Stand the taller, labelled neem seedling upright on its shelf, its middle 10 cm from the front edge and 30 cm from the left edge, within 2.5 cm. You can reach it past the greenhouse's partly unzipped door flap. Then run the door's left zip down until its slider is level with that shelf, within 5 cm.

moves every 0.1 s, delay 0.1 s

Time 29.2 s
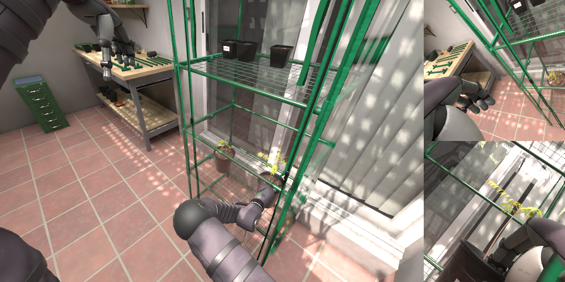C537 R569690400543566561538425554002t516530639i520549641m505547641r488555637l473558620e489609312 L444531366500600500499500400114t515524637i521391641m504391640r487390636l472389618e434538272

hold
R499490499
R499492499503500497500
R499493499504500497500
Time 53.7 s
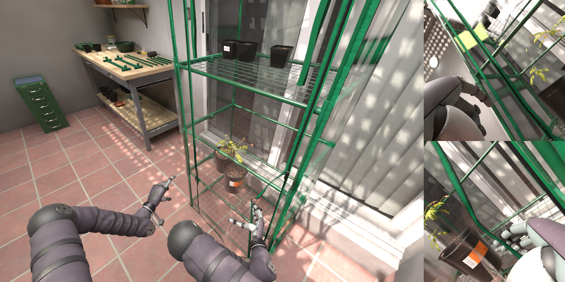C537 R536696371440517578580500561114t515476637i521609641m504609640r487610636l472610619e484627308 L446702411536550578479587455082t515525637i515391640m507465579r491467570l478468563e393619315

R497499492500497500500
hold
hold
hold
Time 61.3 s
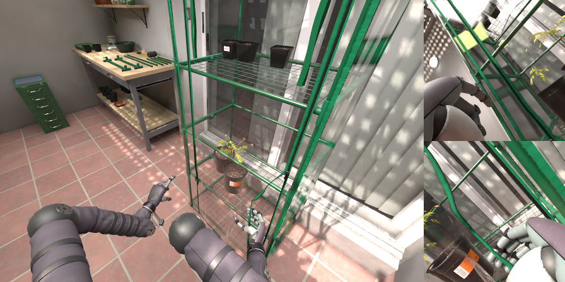C537 R538696369452518586587500549059t515500640i521574641m504575641r488574636l473576621e486621310 L446702411536550578479587455082t515525637i515391640m507465579r491467570l478468563e393619315

R502499500501504500500i500495500m500495500r500495500l500495500
R503499499500504500500i500495500m500495500r500495500l500495500
R503499499500503501500i500495500m500495500r500495500l500495500
R503500499500503501500i500495500m500495500r500495500l500495500
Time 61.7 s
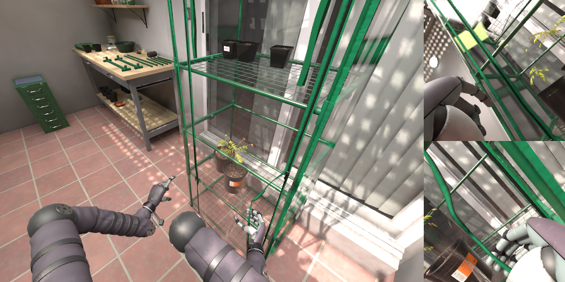C537 R539696369455517588589500546053t515500640i521568641m504568640r488567636l473569621e486619310 L446702411536550578479587455082t515525637i515391640m507465579r491467570l478468563e393619315

R503500499500503500500i500495500m500495500r500495500l500495500
R502500500500503500500i500495500m500495500r500495500l500495500
R502499500500503500500i500495500m500495500r500496500l500495500
R502499500500503500500i500495500m500495500r500495500l500495500
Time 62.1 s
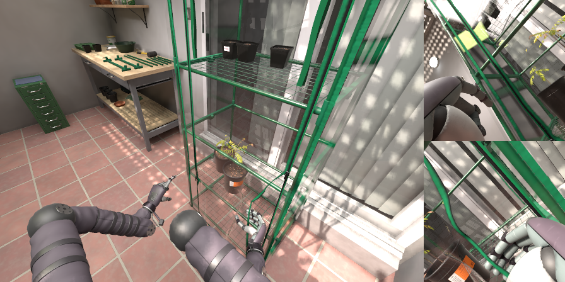C537 R540696369458517589590500543047t515500640i521562641m504562641r488561636l473563621e486618310 L446702411536550578479587455082t515525637i515391640m507465579r491467570l478468563e393619315

R503499499500504500500i500495500m500495500r500496500l500495500
R503499499500504500500i500495500m500495500r500495500l500495500
R503499499i500495500m500495500r500495500l500495500
R503499499500503500500i500495500m500495500r500495500l500495500e498498498
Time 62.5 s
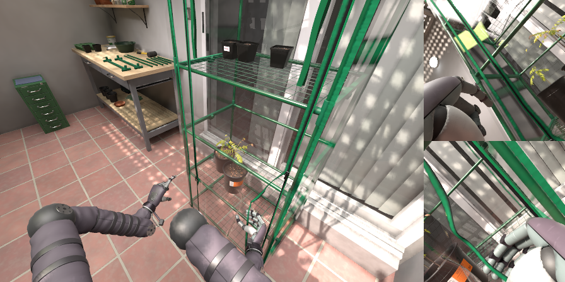C537 R541696369462517591592500539040t515500640i521555641m504555641r488555636l473556621e486617310 L446702411536550578479587455082t515525637i515391640m507465579r491467570l478468563e393619315

Ri500495500m500495500r500495500l500495500
R502499500500502500500i500495500m500495500r500495500l500495500
Ri500495500m500495500r500495500l500495500
R501499500500501500500i500495500m500495500r500495500l500495500
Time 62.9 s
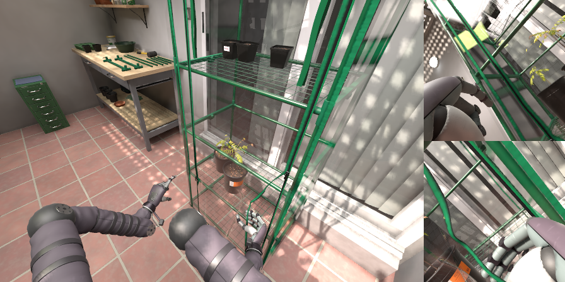C537 R542696369464517592593500537034t515500640i521549641m504549641r488549636l473550621e486616310 L446702411536550578479587455082t515525637i515391640m507465579r491467570l478468563e393619315

Ri500495500m500495500r500495500l500496500
Rt500501500i500499500m500500499r500496500
Rt500506500i500498499m500499499
Rt500505500i500497500m500497500
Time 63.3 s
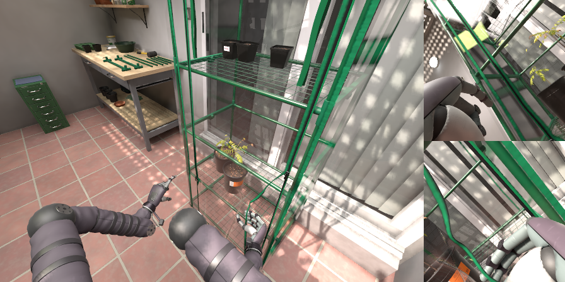C537 R542695369464517592593500536029t515500640i521544641m504545640r488543636l473545621e486616310 L446702411536550578479587455082t515525637i515391640m507465579r491467570l478468563e393619315

Rt500505500
Rt500505500
Rt500505500
Rt500505500
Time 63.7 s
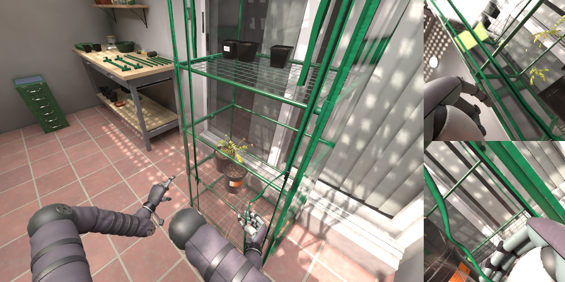C537 R542695369464517592593500536018t515508640i521541641m504541640r488542636l473545621e486616310 L446702411536550578479587455082t515525637i515391640m507465579r491467570l478468563e393619315

Rt500506500
Rt500508500
Rt500511500
Rt500511500
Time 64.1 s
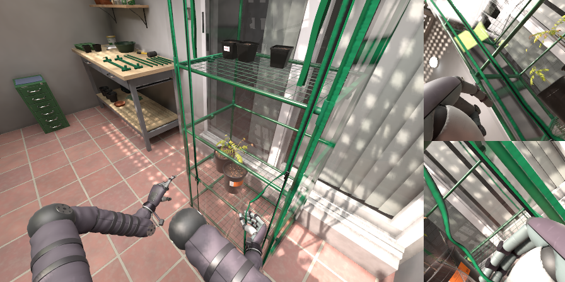C537 R542695369464517592593500536010t515516640i521541641m504541640r488542636l473545621e486616310 L446702411536550578479587455082t515525637i515391640m507465579r491467570l478468563e393619315

Rt500510500
Rt500509500
Rt500508500
Rt500508500
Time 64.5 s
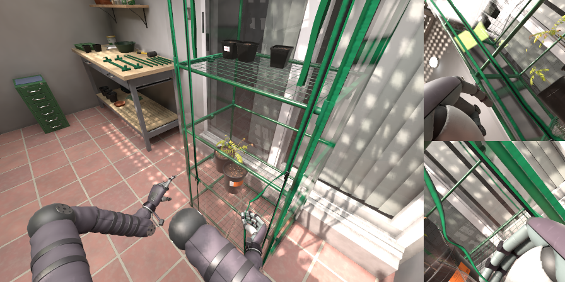C537 R542695369464517592593500536000t515527640i521542641m504542641r488542636l473545621e486616310 L446702411536550578479587455082t515525637i515391640m507465579r491467570l478468563e393619315

Rt500509499
Rt500507498i500497498m500498499
Rt500511497i499494497m500497498
Rt501515496i499492496m500496498
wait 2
R502500498
R503501496500501500500
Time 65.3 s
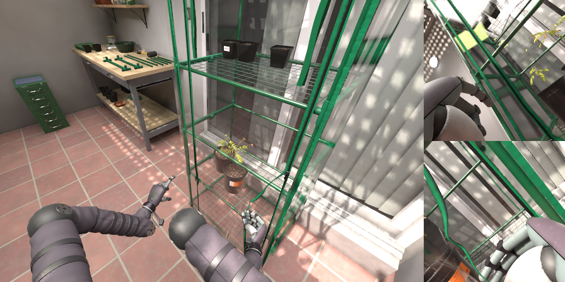C537 R542695369464517592593500536000t516529641i522543642m504543641r488542636l473545621e486616310 L446702411536550578479587455082t515525637i515391640m507465579r491467570l478468563e393619315

R507502493500502500500
R510503490500504500500
R514504487500505500500
R516506485500506500500
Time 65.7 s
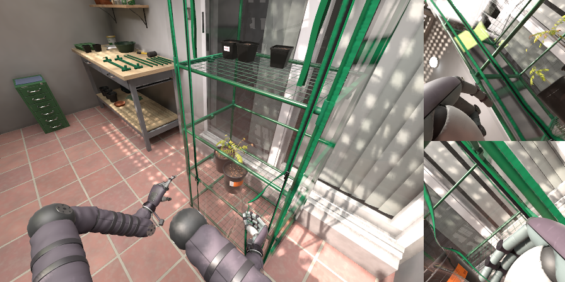C537 R543696368466518593594500534000t516529641i522543642m504543641r488542636l473545621e487617310 L446702411536550578479587455082t515525637i515391640m507465579r491467570l478468563e393619315

R517506484501506500500
R517506484501506500500
R516505486500505500500
R516505487500505501500
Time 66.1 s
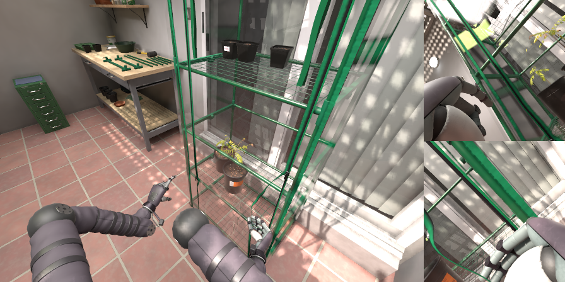C537 R549698363472517595596500528000t516529641i522544642m504543641r488542636l473545621e488619312 L446702411536550578479587455082t515525637i515391640m507465579r491467570l478468563e393619315

R514504489500504501500
R514504490500504500500
R513504491500504500500
R513504490500504500500
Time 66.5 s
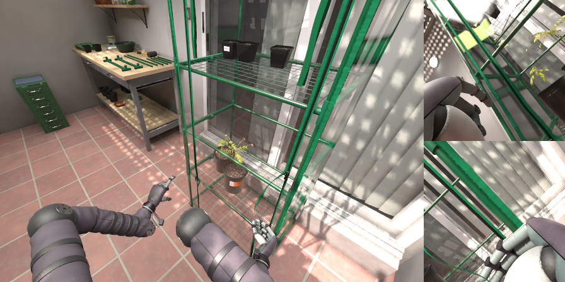C537 R553699360477517596597500523000t516529641i522544642m504543641r488542636l473545621e490621314 L446702411536550578479587455082t515525637i515391640m507465579r491467570l478468563e393619315

R513504491500504500500
R512503491
R511503492499503500500
R509502492t497515495
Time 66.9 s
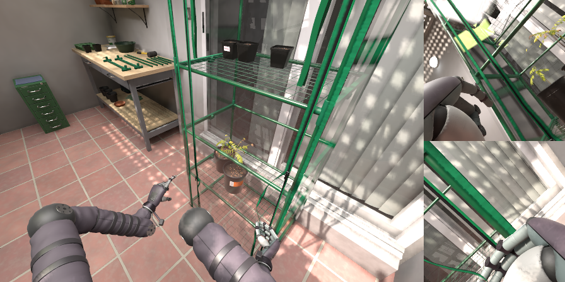C537 R557700358481516597598500520000t519529641i522543641m504542641r488542636l473545621e491623315 L446702411536550578479587455082t515525637i515391640m507465579r491467570l478468563e393619315

R507502493
hold
hold
L500499499
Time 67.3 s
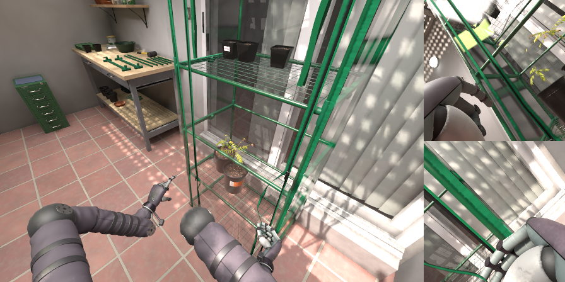C537 R558700357482517597598500518000t520529641i522543641m504541640r488542636l473545621e492623316 L446702411536550578479587455082t515525637i515391640m507465579r491467570l478468563e393619315

hold
hold
hold
hold
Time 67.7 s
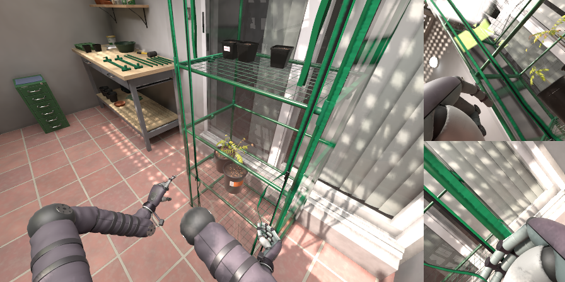C537 R558700357482517597598500518000t520528641i522543641m504541640r488542636l473545621e492623316 L446702411536550578479587455082t515525637i515391640m507465579r491467570l478468563e393619315

hold
hold
hold
hold
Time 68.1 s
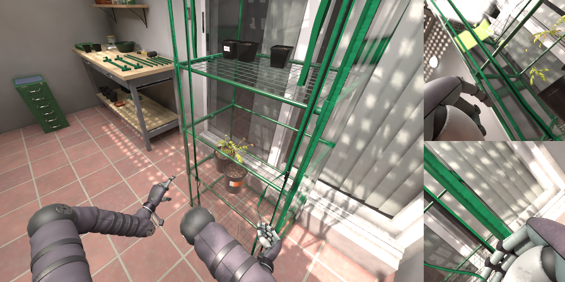C537 R558700357482517597598500518000t520528641i522543641m504540640r488542636l473545621e492623316 L446702411536550578479587455082t515525637i515391640m507465579r491467570l478468563e393619315

hold
hold
hold
hold
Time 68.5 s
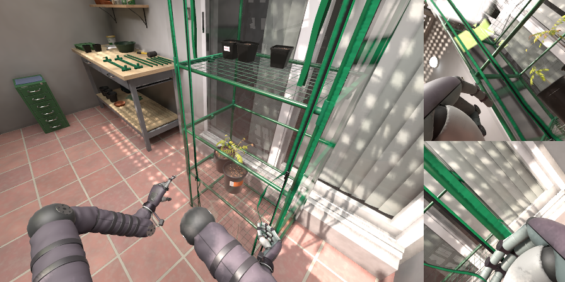C537 R558700357482517597598500518000t520528641i522543641m504540640r488542636l473545621e492623316 L446702411536550578479587455082t515525637i515391640m507465579r491467570l478468563e393619315

hold
hold
hold
hold
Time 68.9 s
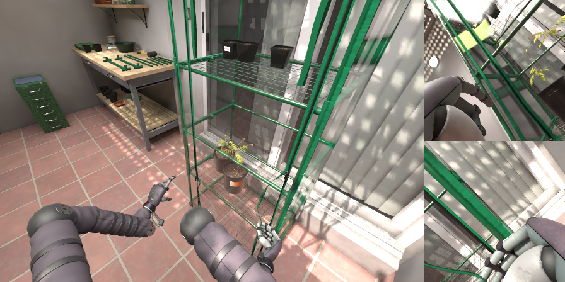C537 R558700357482517597598500518000t520528641i522543641m504540640r488542636l473545621e492623316 L446702411536550578479587455082t515525637i515391640m507465579r491467570l478468563e393619315

hold
hold
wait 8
R501500499500500500500
hold
